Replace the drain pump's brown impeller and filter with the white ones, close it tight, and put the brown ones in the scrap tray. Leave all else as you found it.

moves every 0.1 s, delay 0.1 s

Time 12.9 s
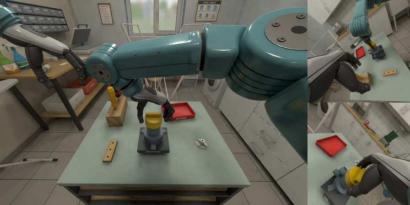C535 R499565319500600500599500517068t515504625i524588626m506587625e540509289 L436532323500600500409500458064t515493625i524414626m506414625e390542283 E500535

Rt500503500i500496500m500495500
Rt500503500i500496500m500495500
Rt500503500i500496500m500495500
Rt500503500i500495500m500495500
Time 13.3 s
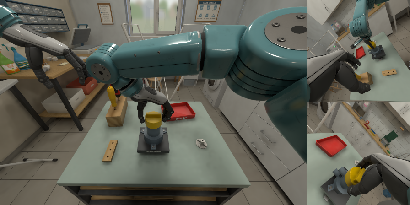C535 R499565319500600500599500517059t515508625i524583626m506582625e540509289 L436532323500600500409500458064t515493625i524414626m506414625e390542283 E500535

Rt500503500i500495500m501500500
Rt500499500i500500499m500499500
Rt500514499i499494499m500493498
Rt502529495i499487498m500485496
Rt503540490i498481497m500480494
hold
R500500500t503540489i498478496m499478493
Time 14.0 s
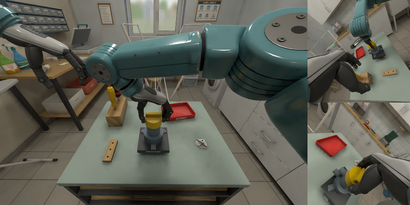C535 R499565319500600500599500517051t515512625i524579625m506579625e540509289 L436532323500600500409500458064t515493625i524414626m506414625e390542283 E500535

hold
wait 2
R500500500500478500500e515502505
R500500499500456501500
R500500500500447501500e535484498
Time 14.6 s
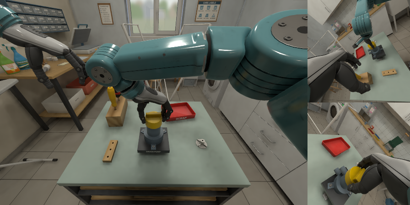C535 R500565319500600500593500537051t519512625i524579625m505578625e543510290 L436532323500600500409500458064t515493625i524414626m506414625e390542283 E500535

R499500500500446500500
R499500500500446500500t498540489m501480494e543492498
R499500500499446500500
R499500499499446500500e549508500
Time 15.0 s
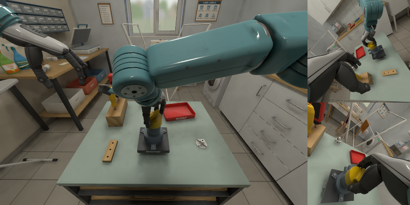C535 R499565319500600500539500592051t517512625i524579625m506578625e559505289 L436532323500600500409500458064t515493625i524414626m506414625e390542283 E500535

R499500499499447500500
R499500498499447500500e548518498
R500500498499447501500
R500500498499448501500
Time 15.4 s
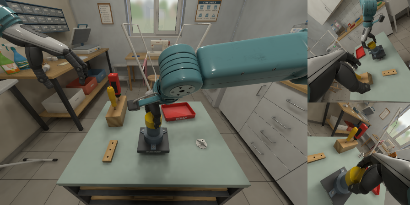C535 R499565319501600500461500592051t515513625i525579625m506579626e579510289 L436532323500600500409500458064t515493625i524414626m506414625e390542283 E500535

R500500499499450500500
R500500499499451500500t504539489m500477493
R500500499499452500500e503535509
R500500499499451500500
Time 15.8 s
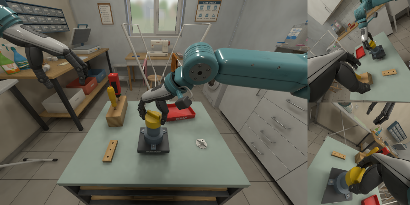C535 R499565319500600501409500542051t514512624i525578625m506579626e590522290 L436532323500600500409500458064t515493625i524414626m506414625e390542283 E500535

R500500499499448499500
R500500499500446499500
R501500499500445500500
R501500499500446500500e452502512
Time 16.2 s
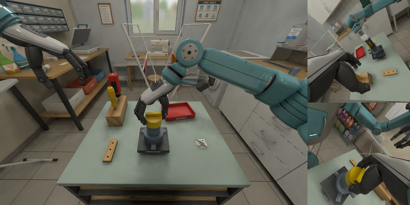C535 R499565319500600500405500468051t514512624i525578625m506578626e582534295 L436532323500600500409500458064t515493625i524414626m506414625e390542283 E500535

R501500499500446500500
R501500499501446499500e445490503
R501500499501446499500t505538491i497480496m500479494e444482498
R500500499501460499500t502519498i499491499m500490498
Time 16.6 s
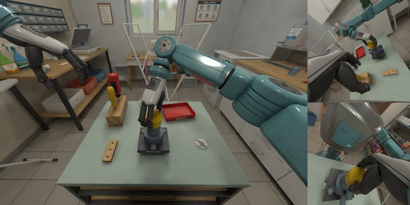C535 R499564319499600499457499410051t514511624i525577626m506578626e561534299 L436532323500600500409500458064t515493625i524414626m506414625e390542283 E500535

R500500500501482499500t500501500i500501500m500501500
R501500500t498500500i500502500m500502500
R501500500501500500500t498500500i500502500m500503500
R501500500500500500500t499500500i500502500m500503500
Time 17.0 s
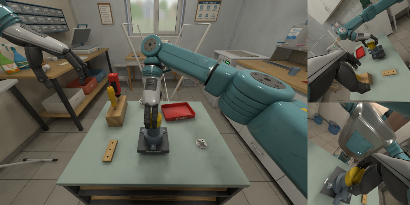C535 R499564319500600500482500402056t515508625i525579626m506579626e550530298 L436532323500600500409500458064t515493625i524414626m506414625e390542283 E500535

Rt500499500i500503500m500504500
Rt500494499i500508500m500508500
Rt501493499i500508500m500508500
Rt501497500i499506500m500505500
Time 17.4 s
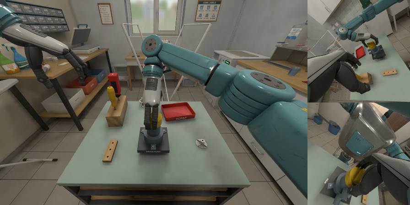C535 R499564318500600499482499402065t514505624i525585626m506586626e550531298 L436532323500600500409500458064t515493625i524414626m506414625e390542283 E500535

hold
R500500501501514500500t500502501e514496502
R499500501501535500500t500502500
R501500501500549500500
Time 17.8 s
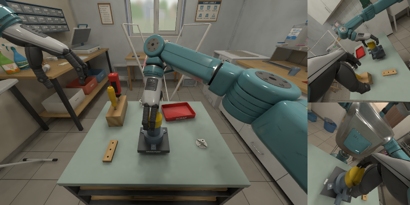C535 R499564319500600501468501405070t515504625i524589626m506589626e552530298 L436532323500600500409500458064t515493625i524414626m506414625e391542283 E500535

R501500500499554500500e558500496
R500500500500555500500
R500500500500554501500e550488487
R500500500500554501500
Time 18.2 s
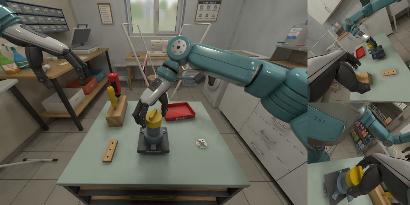C535 R499565319502600501411502455069t515505624i524589626m506589626e575529297 L436532323500600500409500458064t515493625i524414626m506414625e390542283 E500535

R500499501500554501500
R500499500500552501500e521463479
R500499500500548501500
R500499500500545501500e497455480
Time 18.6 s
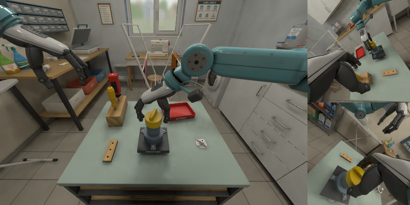C535 R499565319501600500405501530069t515505624i524589626m506589626e589519289 L436533324500600500409500458064t515493625i524414626m506414625e390542283 E500535

R500501500500545501500
R500500501500545501500
R500499500500548501500
R500500500500552500500e458470491
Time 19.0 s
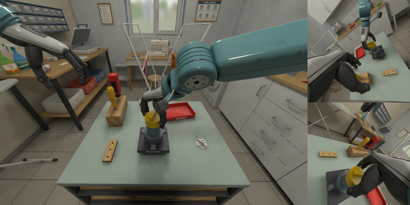C535 R499564319500600500443500582069t515505624i524589626m506589626e584501282 L436532323500600500409500458064t515493625i524414626m506414625e390542283 E500535

R500500501500554500500
R500499501500554500500e450488498
R500500500500554500500e453502506
R500500499500554500500
